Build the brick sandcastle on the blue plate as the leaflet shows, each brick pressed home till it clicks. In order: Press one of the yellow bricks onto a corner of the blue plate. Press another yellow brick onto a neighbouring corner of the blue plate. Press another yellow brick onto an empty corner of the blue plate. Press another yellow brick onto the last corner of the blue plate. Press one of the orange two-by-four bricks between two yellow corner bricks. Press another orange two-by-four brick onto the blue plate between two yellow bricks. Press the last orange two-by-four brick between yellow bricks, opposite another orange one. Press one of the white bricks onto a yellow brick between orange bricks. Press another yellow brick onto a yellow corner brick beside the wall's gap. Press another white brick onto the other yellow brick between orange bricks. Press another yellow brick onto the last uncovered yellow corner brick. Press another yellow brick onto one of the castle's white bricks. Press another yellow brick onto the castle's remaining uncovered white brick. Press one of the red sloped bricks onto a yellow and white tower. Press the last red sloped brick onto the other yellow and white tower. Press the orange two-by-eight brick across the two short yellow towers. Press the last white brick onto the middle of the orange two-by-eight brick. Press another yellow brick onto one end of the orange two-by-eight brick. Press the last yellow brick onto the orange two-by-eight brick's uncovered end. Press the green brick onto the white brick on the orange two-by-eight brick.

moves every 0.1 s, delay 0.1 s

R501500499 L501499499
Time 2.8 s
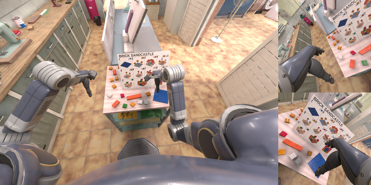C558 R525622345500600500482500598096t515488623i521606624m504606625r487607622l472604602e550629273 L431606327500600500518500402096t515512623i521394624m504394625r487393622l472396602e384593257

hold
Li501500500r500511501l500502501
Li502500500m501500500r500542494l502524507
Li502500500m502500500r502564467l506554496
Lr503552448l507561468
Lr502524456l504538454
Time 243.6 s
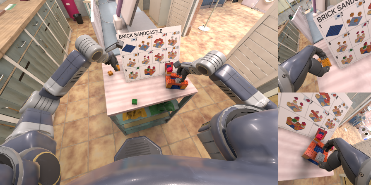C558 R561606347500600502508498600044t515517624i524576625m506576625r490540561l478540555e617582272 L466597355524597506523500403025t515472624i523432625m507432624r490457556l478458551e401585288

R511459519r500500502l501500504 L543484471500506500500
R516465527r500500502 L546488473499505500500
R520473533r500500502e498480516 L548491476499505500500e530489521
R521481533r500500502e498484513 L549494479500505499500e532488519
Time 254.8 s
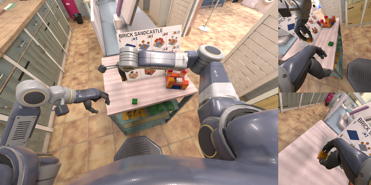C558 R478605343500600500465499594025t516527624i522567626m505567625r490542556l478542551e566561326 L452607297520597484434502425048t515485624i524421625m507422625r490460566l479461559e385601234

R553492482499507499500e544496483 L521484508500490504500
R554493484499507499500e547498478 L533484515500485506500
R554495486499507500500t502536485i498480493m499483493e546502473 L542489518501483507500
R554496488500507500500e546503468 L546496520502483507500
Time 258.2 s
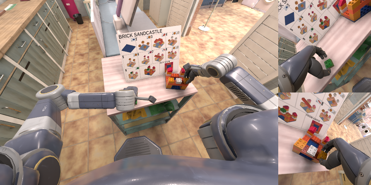C558 R573612345500600499511501599025t516526624i524566626m506567625r490543556l478542551e621575260 L491626316500600500495500400042t515481624i524424625m507423625r490460566l479461559e412585296

R497501496 L500509499t500490500i500512500m500511500
R499501499 Li500512500m500511500
R502501502 L499501499t500498501i499500500m500501501r501500500
R502504502 Lt501487497i499506498m499505498r501499499l500500499
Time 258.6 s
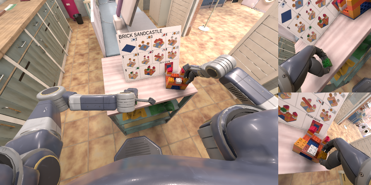C558 R573612345500600499511501599025t516526624i524566626m506567625r490543556l478542551e621576260 L491629317500600500495500400028t515476625i524433626m507432625r489460566l479461559e412586295

R500508499 Lt503471489i498514495m499512494r500500497l500500497
R499511498500500500500 Lt504461482i497521492m499518491r500500497l501500497
R499512498 L500499499r500500497
R499512497t503536485i497481493 L500493500t504462483i497523492m499520492r500500497l501499497
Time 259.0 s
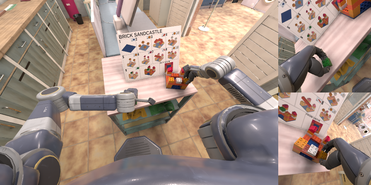C558 R573614346500600501511499599025t516526624i524566625m506566625r490543556l478542551e621577260 L491629317500600500495500400025t515473624i523433625m506433624r490460563l479461557e412587295

Rt504538484i497480493m500482493 L500485500r500500497
R499512498t504539483i497479492m500481492 L500476500r500500497
L501473500t504461482i498522492r500500497l500500498e504487508
Le503491505
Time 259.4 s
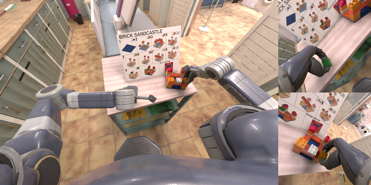C557 R573614346500600501511499599025t515526624i524566625m507566624r490543556l478542551e621578260 L491622317500600500495500400025t515473624i523433625m506433625r490460560l479460554e413585297

L500500500
L500505501t505462483r500499498l500499499
L500502501
hold
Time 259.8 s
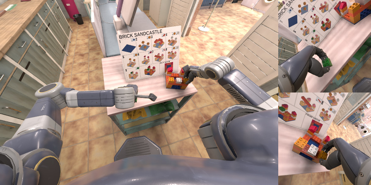C557 R574614346500600501512499599025t515526624i524565625m507566624r490543556l478542551e621578260 L491621317500600500495500400025t515473624i524433625m507433625r490460558l479460552e413583297

Lt504463484i497521493m499519492r499499499l500499499
hold
hold
L501500501i497520493r500498499
hold
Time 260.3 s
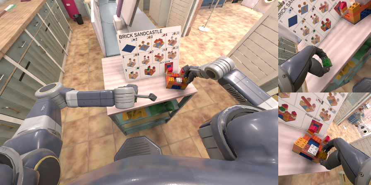C557 R573614346500600501512499599025t515526624i524565625m507566624r490543556l478542551e621578260 L491621317500600500495500400025t515473624i524434625m507433625r490459556l478459551e413583298

L501500501t505464485m498518492
hold
Lt505465485
hold
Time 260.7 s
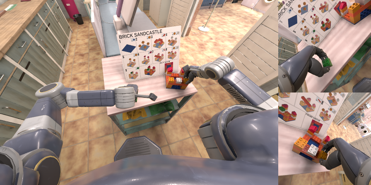C557 R573614346500600501512499599025t515526624i524565625m507566624r490543556l478542551e621578260 L492621317500600500495500400025t515473624i525434625m506433625r490457556l478459551e413583298

R499508498t502521494i498489497m499490497
R498501499499500500500t500499500i500499500m500499500
R498498500500500500500t500498500i500501500m500501500 L504499502
Rt500498500i500503500m500503500 L510497504
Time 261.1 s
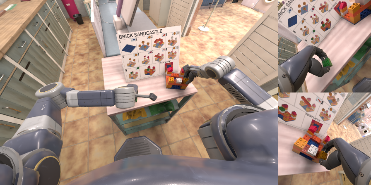C558 R573613346500600500512500599027t515525624i524566625m507567625r490543556l478542551e620577261 L491621317500600500495500400025t515474624i524434625m506433625r490457556l478459551e413583297

Rt500498500i500504500m500504500 L521494507
R499498498t500494500i500508500m500508500r500499502l500499501 L534491512e534490517
R499495498t500494500i500507500r500496504l501498505e502494501 L543487517
R500488499t500496500r500499505l500499504 L546485519
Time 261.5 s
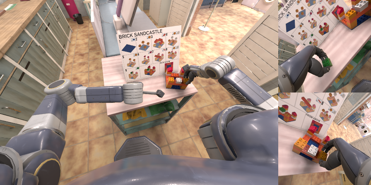C558 R573613346500600500512500599035t515521624i524571625m507571625r490543556l478541551e620577260 L501618321500600500495500400025t515474624i524434625m506433625r490457556l478459551e423581302

R500477501500496500500t500499500r500499503l501498504 L547483519501501500500
R501465503500491500500r500501504l500499504 L547482518
R505459509500486499500t500498500i499503500m499503500l501499504 L546482518501501499500e544482505
R511460518500483500500r500501503 L546482518e543480502
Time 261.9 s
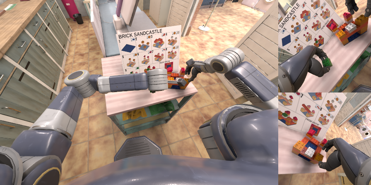C558 R573604346500600500505500600044t515517624i524575625m507576625r490541561l479539556e621571261 L521611329499600500495500400025t515474624i524434625m506433625r490457556l478459551e443575307

R516466526500482500500r500500502 L546482519e544481498
R520473532501482500500i500501500l500500501 L547483520e546481494
R520480533501484500500r500499501 L547484520501501499500
R518486529500487500500r500499501 L546485519
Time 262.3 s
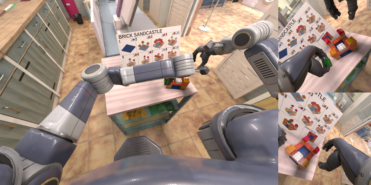C558 R580589358500600500479500598048t515515624i523578625m506579625r490541565l479539559e621564268 L542604338499600500494500400025t515474624i524434625m506433625r490457556l478459551e462566306

R513491521500490500500 L540493517501501500500
R508494512501493500500 L530505513
R503496505501496499500 L518512508
R500497501 L506513503
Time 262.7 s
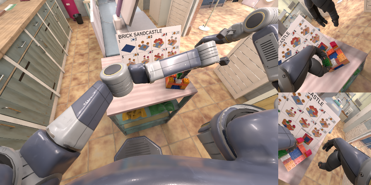C558 R586585368499600500464500593048t515515624i524578625m506579625r490540566l479539560e619563276 L559601345499600499493499400025t515474624i524434625m506433625r490457556l478459551e481561299

L499509500
L497504500
hold
L499500499
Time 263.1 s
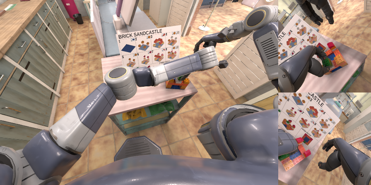C558 R586584368500600501463500593048t515515624i524578625m506579625r490540566l479539560e619563276 L561605346500600500493500400025t515474624i524434625m506433625r490457556l478459551e483563298

hold
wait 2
L498499497
hold
L498499498
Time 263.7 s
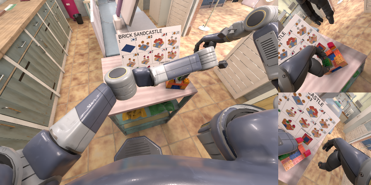C558 R586584368500600501463500593048t515515624i524578625m506579625r490540566l479539560e619563276 L561605346500600500493500400025t515474624i524434625m506433625r490457556l478459551e483563298

hold
hold
L499501499500500499500
L498504499
L497505500
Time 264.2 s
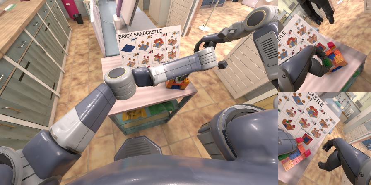C558 R586584368500600501463500593048t515515624i524578625m506579625r490540566l479539560e619563276 L561606346500600500493500400025t515474624i524434625m506433625r490457556l478459551e482563299

L497505502
L497503502
hold
L499501497
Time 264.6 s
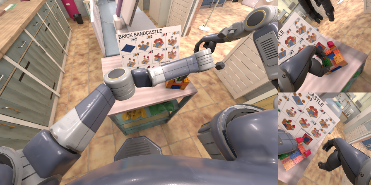C558 R586584368500600501463499593048t515515624i524578625m506579625r490540566l479539560e619563276 L560608347500600500492500400025t516474624i524434625m506433625r490457556l478459551e482565299

L501501494
L501505494
L500509496
L499512497499500500500
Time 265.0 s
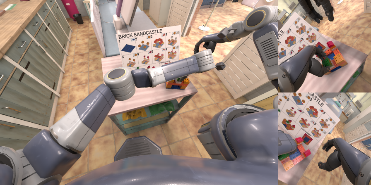C558 R586584368500600501463500593048t515515624i524578625m506579625r490540566l479539560e619563276 L561608346501600501493501400025t515474624i524434625m506433625r490457556l478459551e482565299

L500513497t504464485i496521493e501502499
L500513497
Lt504463484
L499513497t505462483i498521492m500519492
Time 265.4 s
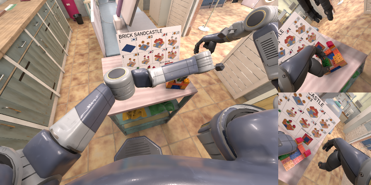C558 R586584369500600501463499593048t515515624i524578625m506579625r490540566l479539560e619563277 L561608347501600501493501400025t515473624i523433625m506433624r490457556l478459551e482564300

R500500500 Lt505461483i499522492
L499512497t504470489i499517495m500515495
L499506497499500501500t501489498i499506499m499505499
L499500498500500500500t499501500i499499500m499499500
L499499498t499502500i499498500m499498500
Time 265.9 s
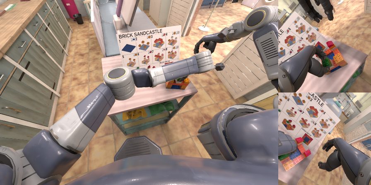C558 R586584369500600501463499593048t515515624i524578625m506579625r490540566l479539560e619563277 L561608347501600501493501400026t515474624i523433626m506433625r490457556l478459551e482564299

Lt500503500i499497500m499497500
Lt500503500i499496500m500496500
L499497498t500508500i500492500m500491500r500502504l500500503
L499490499t500506500i501494500m501494500r500501504l500501503
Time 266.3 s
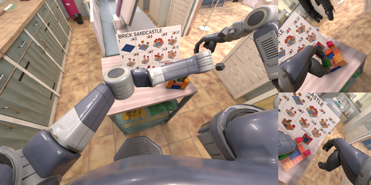C558 R586584368500600501463500593048t515515624i524578625m506579625r490540566l479539560e619563276 L561608346501600501493501400033t514477624i522430626m505430625r490457556l478459551e481564299

L499482498t501503500m501497500r500502507l501502506
L496469493r500500504
L492460486t501503500i501496500m500497500r500500503l500500503
L485462475t500508500i501492500m500492500r500500502l500500502
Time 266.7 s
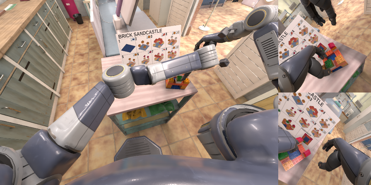C558 R586584368500600501463500593048t515515624i524578625m506579625r490540566l479539560e619563276 L560601345501600501493501400044t515483624i523424626m506424625r490459562l479460557e481561300

L479471465t500508500m500492500r500500502e480489510
L478480464i500495500e482493509
L480488469r500501501l500500501
L486493478r500501501
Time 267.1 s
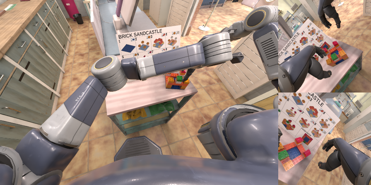C558 R586584368500600501463500593048t515515624i524578625m506579625r490540566l479539560e619563276 L553588333502600502493502400059t515490624i524416626m506416625r490459565l478461559e474557303

L492496486
L496498493r500500501
L498499497
hold
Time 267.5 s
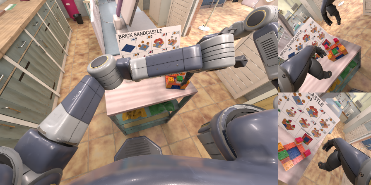C558 R586584368500600501463500593048t515515624i524578625m506579625r490540566l479539560e619563276 L549586326501600501493501400060t515491624i524416626m506416625r490460566l478460559e471557304

hold
hold
hold
hold
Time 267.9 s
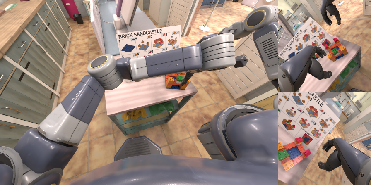C558 R586584368500600501463500593048t515515624i524578625m506579625r490540566l479539560e619563276 L549585326501600501493501400061t515491624i524415626m506416625r490460566l478460559e471557304

hold
hold
hold
hold
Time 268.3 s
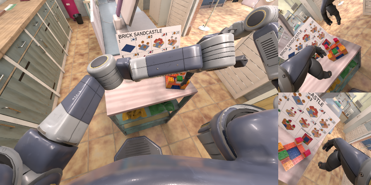C558 R586584368500600501463500593048t515515624i524578625m506579625r490540566l479539560e619563276 L549585326501600501493501400061t515491624i524416626m506416625r490460566l478460559e471557304

done
